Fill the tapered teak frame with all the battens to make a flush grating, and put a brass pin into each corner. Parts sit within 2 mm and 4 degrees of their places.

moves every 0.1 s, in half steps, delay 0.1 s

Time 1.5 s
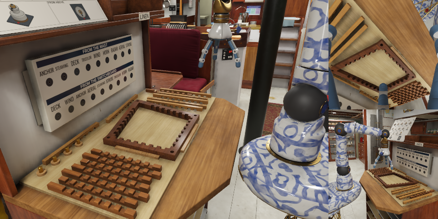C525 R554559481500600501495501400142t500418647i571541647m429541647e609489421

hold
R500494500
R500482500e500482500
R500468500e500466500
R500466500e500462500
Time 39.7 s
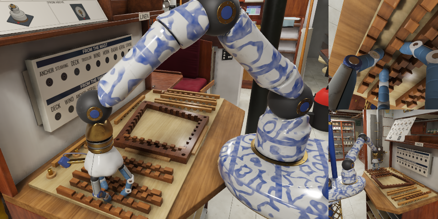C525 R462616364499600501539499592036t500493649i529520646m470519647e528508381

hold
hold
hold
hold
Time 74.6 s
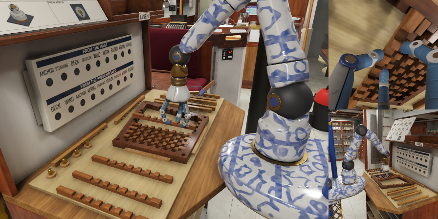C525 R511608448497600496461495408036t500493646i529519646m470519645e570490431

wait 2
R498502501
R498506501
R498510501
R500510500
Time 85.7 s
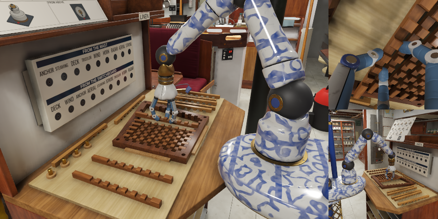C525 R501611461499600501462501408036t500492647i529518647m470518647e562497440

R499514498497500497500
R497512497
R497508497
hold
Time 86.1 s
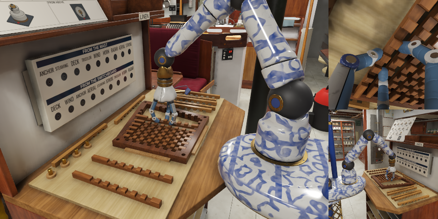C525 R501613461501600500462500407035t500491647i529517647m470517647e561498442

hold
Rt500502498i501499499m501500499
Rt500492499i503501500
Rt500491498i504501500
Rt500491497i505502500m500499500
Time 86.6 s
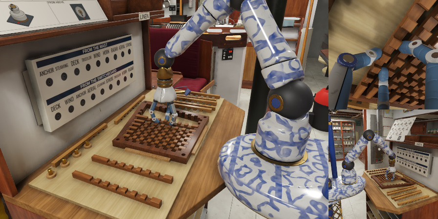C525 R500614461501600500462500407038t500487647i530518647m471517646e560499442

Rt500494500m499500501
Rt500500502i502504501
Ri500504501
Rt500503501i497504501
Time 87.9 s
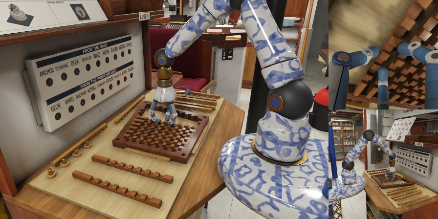C525 R500613461501600500462500407040t500483647i527518645m470517647e560499442

R481466450i511502502
R468470419t500501500i501498501
R459478401i495497501m499501500
R456484396i493497500
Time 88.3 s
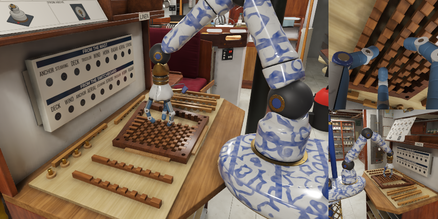C525 R495607449500600500462500407046t500484647i537521647m470517647e560495436

R456490393
R458492391
R458494394500502500500
R456496396
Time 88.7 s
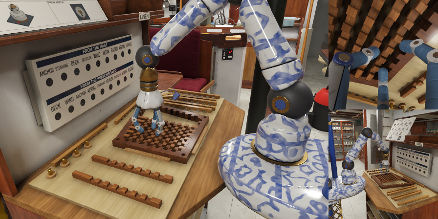C525 R486605427501600500462501408043t500484647i532518647m469518647e554494429

R455500391
R456502393498500501500
R458508394
R461514405
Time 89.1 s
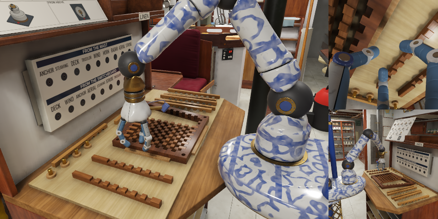C525 R477605405501600501461501408043t500484647i532518647m469518647e544497422

R473522434
R486526468498500501500e473520499
R497518490
hold
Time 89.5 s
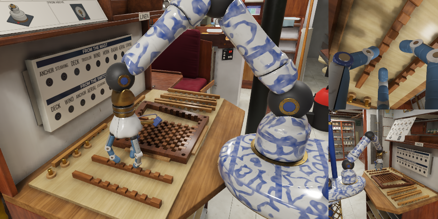C525 R472609393501600500461500408043t500484647i532518647m469518647e536501417

R500500500
hold
hold
hold
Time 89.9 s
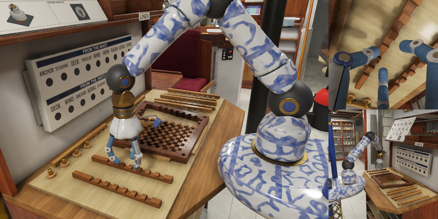C525 R472610393500600500461500408043t500484647i532518647m469518647e535502418

R502508499
R502516499
R502522499
R501522502
R501520502
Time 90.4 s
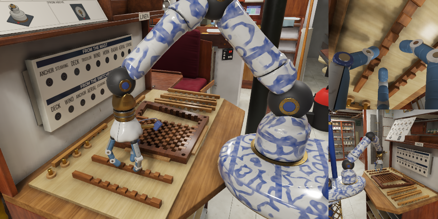C525 R472613392500600500461500408043t500484647i532518647m469518647e534503418

R500518500
R500510500
R500504500
hold
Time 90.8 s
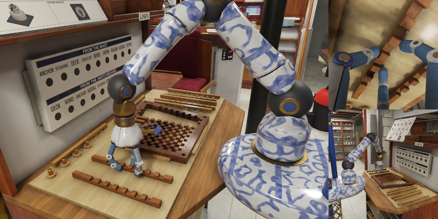C525 R472616393500600500461500408043t500484647i532518647m469518647e532504418

hold
Rt500508500i498499500m501499500
hold
hold
Rt500505499i498498500m502499500
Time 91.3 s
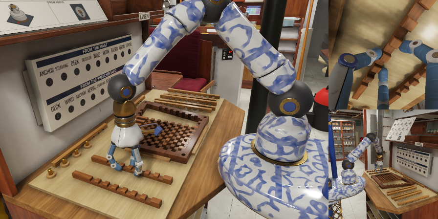C525 R472616393500600500461500408038t500489648i530518647m470518647e532504418

Rt500507497i497497500m503498499
Rt500508495i497495499m503497498
Rt500509494i496494498m504496497
Rt500509494i496493498m503495497
Ri496492498m503493498
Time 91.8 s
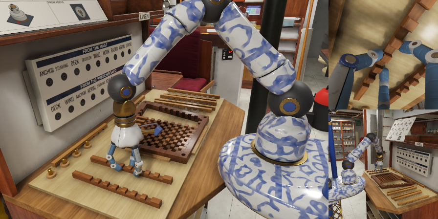C525 R472616392500600500461500408036t500492646i529518647m471519646e532504418

hold
hold
R500480500
R502462506
R516454534
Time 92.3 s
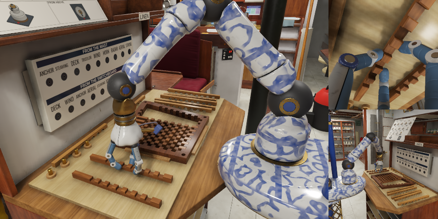C525 R472614392500600500461500408035t500492646i529518646m471518645e533504418

R527460566
R537470590498502501500
R540482600
R542488606
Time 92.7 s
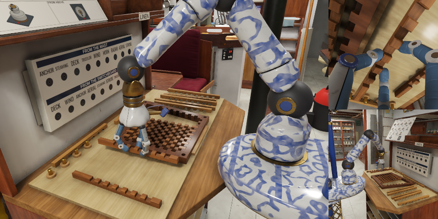C525 R478607406499600499460499408035t500492646i529517646m471518645e542498422

R541492607
R541494607500500500500
R542496606
R544496607
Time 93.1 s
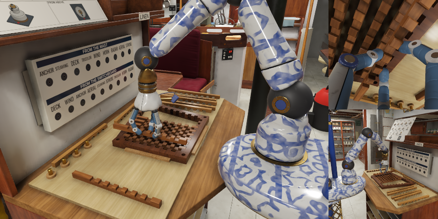C525 R487605429499600498460498408035t500492646i529517646m471518645e553494428

R542496606500500500500
R541500607
R541502604500502500500
R540506603e529512541
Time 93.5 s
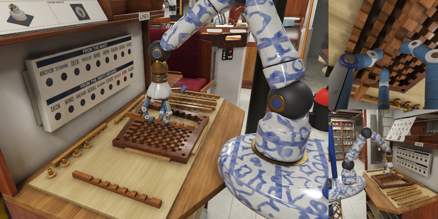C525 R496605451498600498460497408035t500492646i529517646m471518645e561494435

R538510594
R527516569501500502500
R515518540
R504512515
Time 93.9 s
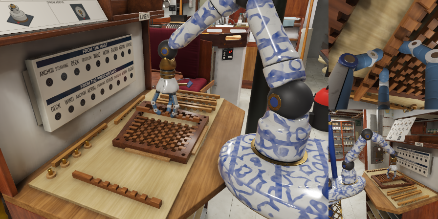C525 R503607467498600498460497408035t500492646i529517646m471518645e566497443

hold
hold
hold
R500502500
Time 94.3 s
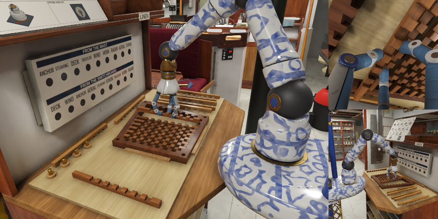C525 R503609468498600498460497408035t500492646i529517646m471518645e565498444

R500506500502500499500
R502510499
R502510499
R502508499
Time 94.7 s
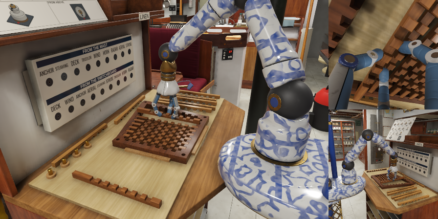C525 R503610468498600499460498408035t500492646i529517646m471518645e565498444

R503506497
R503506497499500498500
R502508499497500497500
R499510498499500496500
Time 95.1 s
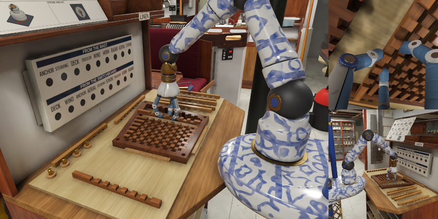C525 R504612468499600498460498408035t500492646i529517646m471518646e564499445

R497508497
hold
R499502498
hold
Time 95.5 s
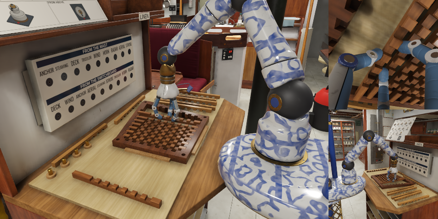C525 R503613468501600498460499408035t500491646i529517646m471518646e563500445

hold
Rt500493500i502501500m498501500
Rt500488499i504502500m496502500
Rt500490498i505503500m495503500
Rt500493499
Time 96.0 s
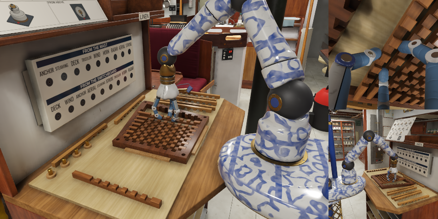C525 R503613468501600498460499408040t500486646i530517646m470518646e563500445

Rt500502501i502503500m498502500
Rt500505501i500502500m500502500
Rt500505501i498502500m503501500
Ri496501500m504501500
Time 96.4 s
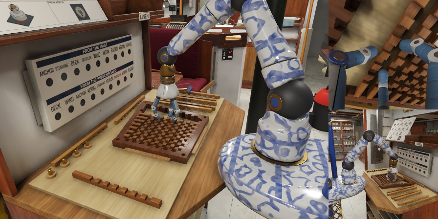C525 R503613468501600498460499408046t500482646i533518646m467519645e563500445

Ri494500501m506500501
Rt500501500i493500501m506500501
hold
hold
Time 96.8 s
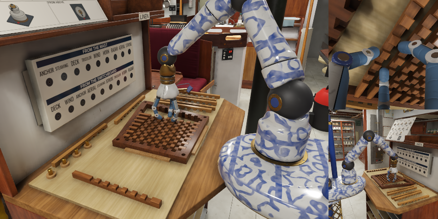C525 R503613468501600498460499408039t500485646i528517647m472519646e563500445

R499486496i506500499m495500499
R496472485i511500498m490500498
R484470456
R471476425i503501500m497500500
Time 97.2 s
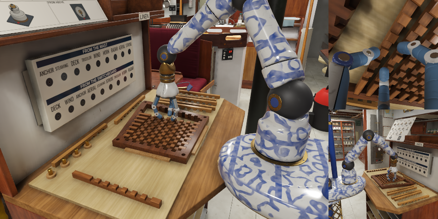C525 R503611467500600498460499408040t500485646i530517646m470518645e563499444

R465482409t500499501i498501501m502500502
R475490437i496501501
hold
hold
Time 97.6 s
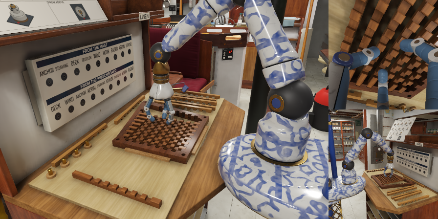C525 R497607452500600499460499408044t500485647i533518646m467518646e561495437

R495492488500500500500m501500500
R488484468
R478482440
R467486418
